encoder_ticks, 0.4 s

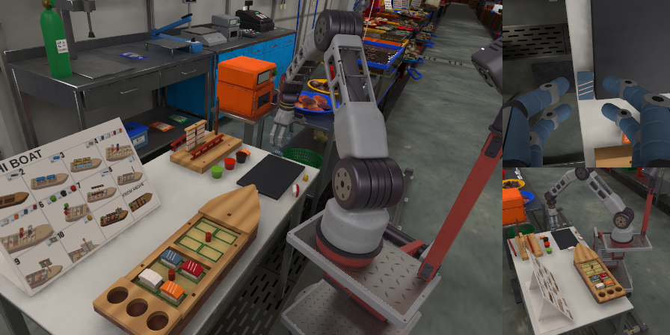R joints 121 43 93 3 48 -138, -16 -518 889, 6 2 -100, 96 27 6, 37, tips 18 -27 147, 18 27 147, -18 27 147, -18 -27 147. Torso joints 413. Base. Camera 956 265 1507, -62 -59 -52, -73 68 10
3422,2532,3102,2083,2592,474,37,18,-27,147,18,27,147,-18,27,147,-18,-27,147,413,0,0,2048

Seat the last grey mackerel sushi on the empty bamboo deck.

3424,2580,3083,2111,2576,451,29,18,-22,147,18,22,147,-18,22,147,-18,-21,147,413,0,0,2048
